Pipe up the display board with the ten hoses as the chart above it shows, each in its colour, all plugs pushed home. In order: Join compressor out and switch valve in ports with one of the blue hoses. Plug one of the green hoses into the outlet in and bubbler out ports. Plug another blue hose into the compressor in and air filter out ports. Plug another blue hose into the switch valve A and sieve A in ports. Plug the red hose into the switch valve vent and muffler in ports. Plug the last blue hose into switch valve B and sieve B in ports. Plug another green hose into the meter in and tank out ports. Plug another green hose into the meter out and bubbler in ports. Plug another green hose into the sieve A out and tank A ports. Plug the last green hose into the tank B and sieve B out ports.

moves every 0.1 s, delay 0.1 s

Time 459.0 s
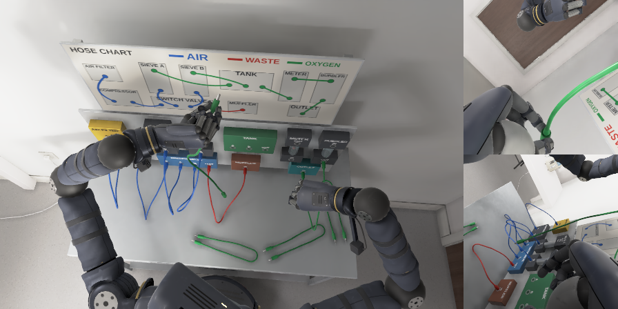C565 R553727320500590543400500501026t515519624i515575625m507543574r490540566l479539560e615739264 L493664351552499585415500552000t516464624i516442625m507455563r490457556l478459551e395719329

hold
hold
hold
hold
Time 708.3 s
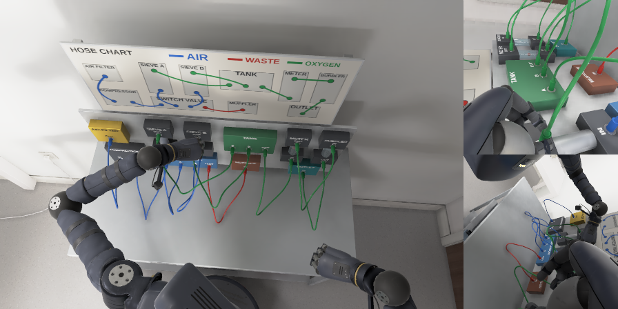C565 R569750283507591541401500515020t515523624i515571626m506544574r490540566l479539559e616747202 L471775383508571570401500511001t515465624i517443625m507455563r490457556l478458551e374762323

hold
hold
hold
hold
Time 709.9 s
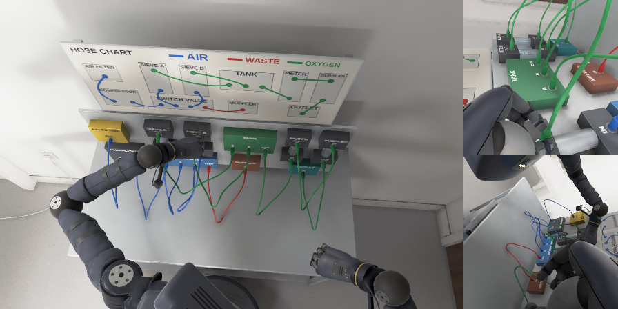C565 R569750283507591541401500515020t515523624i515571626m506544574r490540566l479539559e616747202 L471775384508571570401500511001t516465624i517443625m507455563r490457556l478458551e375762324

hold
hold
hold
L501500500498497500500
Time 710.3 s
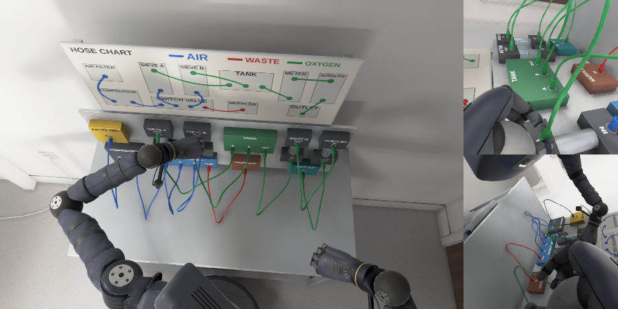C565 R569750283507591541401500515020t515523624i515571626m506544574r490540566l479539559e616747202 L471775384508571570401500512001t517465624i517443625m507455563r490457556l478458551e375762324

L502499501497494500500
L501499505
L499500508499498501500
L497501509
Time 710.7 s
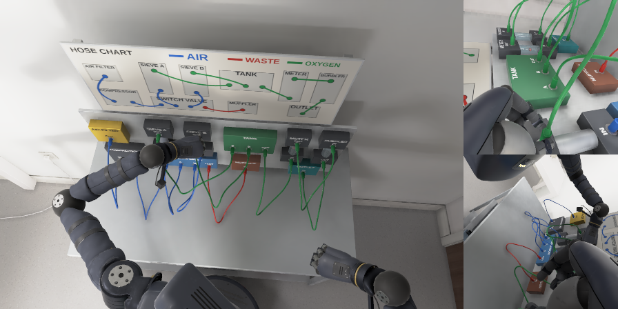C565 R569750283507591541401500515020t515523624i515571626m506544574r490540566l479539559e616747202 L472774384505572569400501507001t517465624i517443625m507455563r490457556l478458551e377762326

L497501511t504472487
L497502514501499500500
L496502514
L496502515t502472488
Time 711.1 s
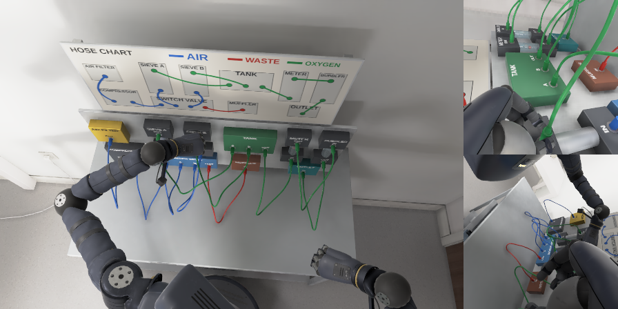C565 R569750282507591542401500515020t515523624i515571626m506544574r490540566l479539559e616747202 L472774386504573568400500506001t519464624i517442625m507455563r490457556l478458551e378762326

L496502516
Lt499473488i505528486
L496503512
L498503506
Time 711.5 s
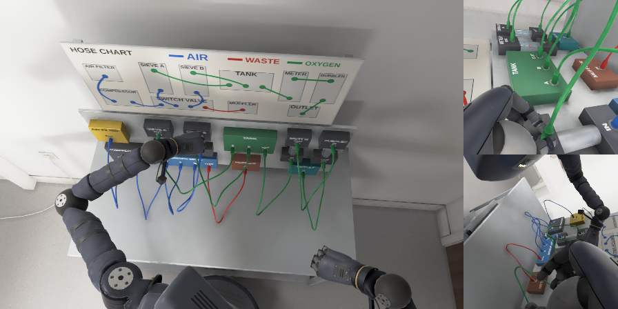C565 R569750282507591542401500515020t515523624i515571626m506544574r490540566l479539559e616747202 L472774387504573569400500506000t521464623i516442625m507455563r490457556l478458551e378762327

L499502500500500500500
L499501499
L499501498
hold
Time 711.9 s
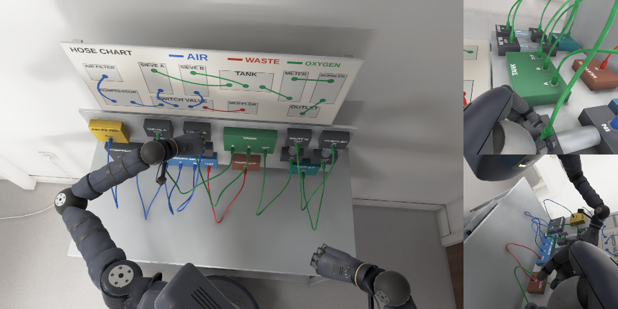C565 R569750283507591541401500515020t515523624i515571626m506544574r490540566l479539559e616747202 L472774387504573569400500506001t520464624i516442625m507455563r490457556l478458551e378762326

L500500499
hold
hold
Lt501472487
